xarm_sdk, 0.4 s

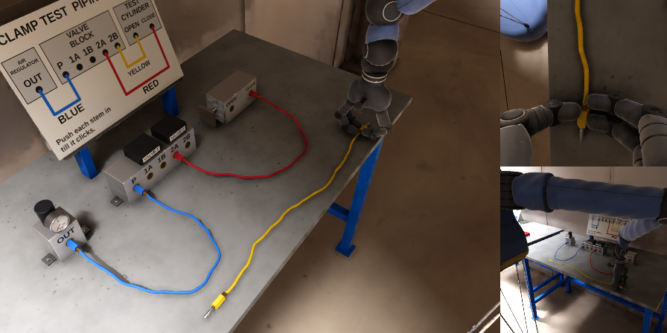R 547 -507 4, 0 0 -100, 100 -5 0, 6, tips 0 -15 156, 15 13 157, -15 15 158. Base. Camera 311 398 807, 38 -57 -73, -83 -55 -1
arm.set_servo_cartesian([547.4, -506.8, 4.4, -179.8, 0.1, 87.0])
arm.set_gripper_position(33)
arm.move_thumb(0.0, -14.7, 155.9)
arm.move_index(15.2, 12.7, 156.6)
arm.move_middle(-15.2, 14.7, 157.6)
base.move(0.0, 0.0, 0.0)

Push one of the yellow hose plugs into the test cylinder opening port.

arm.set_servo_cartesian([547.7, -506.9, 4.6, -179.8, 0.1, 87.0])
arm.set_gripper_position(0)
arm.move_thumb(0.0, 1.0, 147.7)
arm.move_index(15.2, 0.7, 152.6)
arm.move_middle(-15.2, 1.1, 152.3)
